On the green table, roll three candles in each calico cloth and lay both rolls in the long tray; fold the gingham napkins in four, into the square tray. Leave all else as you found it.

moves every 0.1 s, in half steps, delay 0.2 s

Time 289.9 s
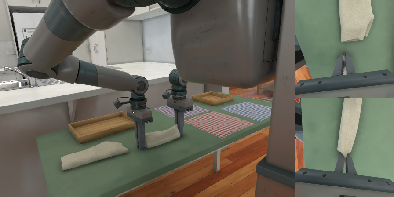C514 R532600468500600500447500585007e597496508 L487601440500600500447500585009e422502395

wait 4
R502500499 L500502497
hold
R502502499 L500500497
hold
hold
hold
L500502497
hold
hold
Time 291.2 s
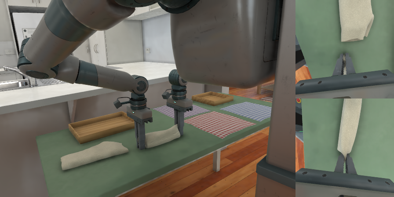C514 R532600468500600500447500585007e597496508 L487601440500600500447500585009e422502395

L500500497
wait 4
L500502497
R500500497
L500500497
R500502497
hold
hold
hold
L500502497
hold
L500500497
hold
hold
hold
L500502497
R502500499
L500500497
hold
R500502497
hold
hold
hold
L499502498
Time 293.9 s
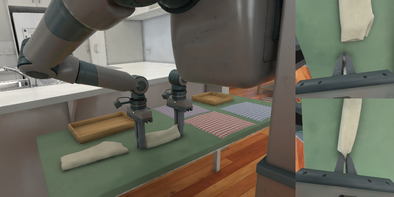C514 R532600468500600500447500585007e597496508 L487601440500600500447500585009e422502395

hold
hold
L499500498
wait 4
R502500499
hold
hold
R500494497 L499494498
R500488497 L499488498
R500482497 L499480498
R500478497 L500476497
R500476497501500502500 L500474497
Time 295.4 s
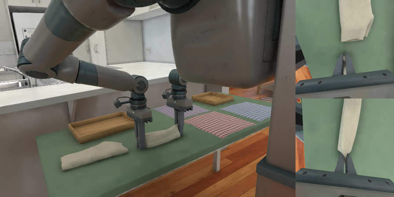C514 R532600468500600500447500585006e597495508 L487600440500600500447500585008e422502395

R500478497 L500476497
R500482497500500500490 L499482498
hold
hold
hold
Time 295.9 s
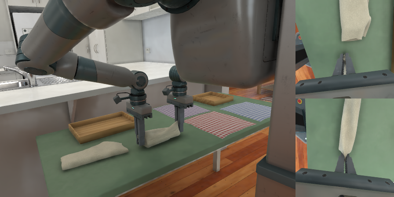C514 R532596468500600500447500585003e598493508 L487596440500600500447500585008e421499395

hold
hold
hold
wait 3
R499502498 L500502497502500499504
R499506498 L500508497502500499516
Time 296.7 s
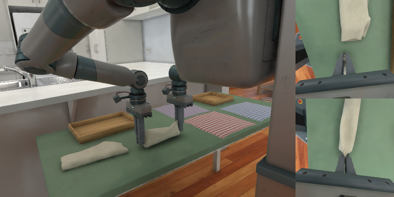C514 R532596468500600500447500585003e598493508 L487596440500600500447500585008e421499396

R499512498501500502500 L500512497
R500516497 L502516499
R500516497 L502516499
R500516497 L502516499
R500514497 L500514497
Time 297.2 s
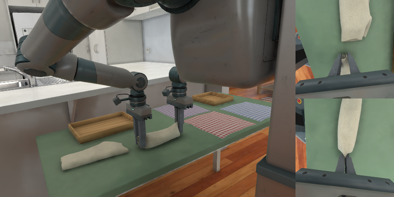C514 R532598468500600500447500585003e598495508 L487598440500600500447500585024e421501395

R499510498 L500512497
R499506498
hold
hold
hold
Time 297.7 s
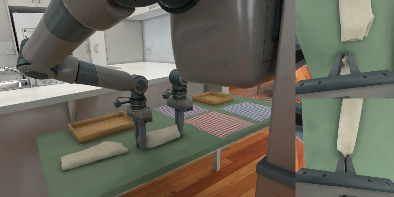C514 R532600468499600500447500585003e598496507 L487600440500600500447500585024e422503395

L500500497500500500490
L500500497500500500490
L500500497500500500492
L499500498500500500493
L499500498
hold
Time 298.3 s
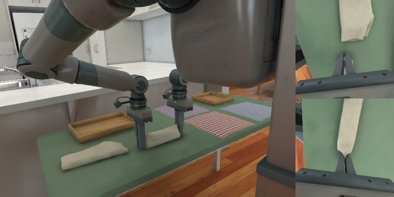C514 R532600468499600500447500585003e598496507 L487600440500600500447500585008e422503395

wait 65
R500492497 L499490498
R500482497 L499482498
R499474498 L499474498
R499470498 L500470497
R500468497 L500468497
R500470497500498497500 L500468500
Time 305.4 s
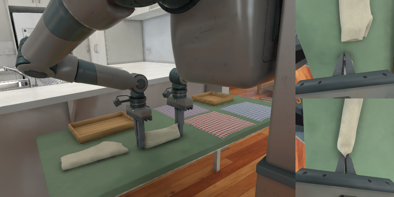C514 R532598468499600500447499585003e598495508 L487598440500600500447500585007e421502395

R500470497 L500468500
R500470497 L499470498498500501500
R500478497 L500478497
hold
hold
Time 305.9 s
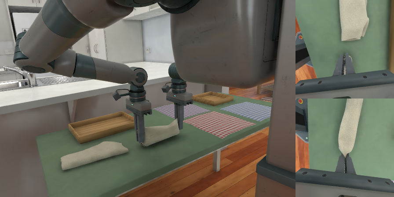C514 R532592468500600500446500584003e598491509 L487592440500600500447500585007e420497395

hold
hold
R499502498 L497504500502500499513
R499506498498502501500 L496510501502500499540
R500514497 L495518504502500499530
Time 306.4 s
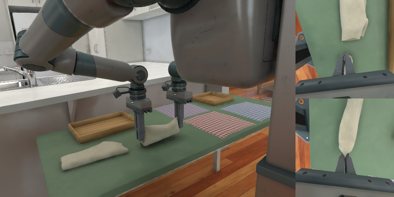C514 R532591468501600500446500584003e598491509 L487591440500600500447500585020e420497396

R500518497500502503500e495508496 L495522504500500500529
R500522497 L497524502
R500522497 L498522501500500500515
R500522497 L499522498
R498520497 L500520497e503508500
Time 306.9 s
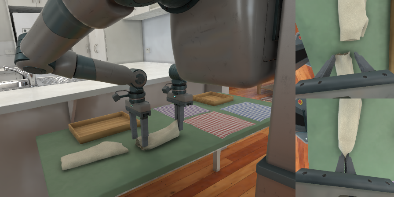C514 R532595468500600500447500585003e598492508 L486595441500600500447500585089e421499395

R499518498 L500518497
R499514498 L499514498
R500512497 L499512498
R500508497 L499508498
hold
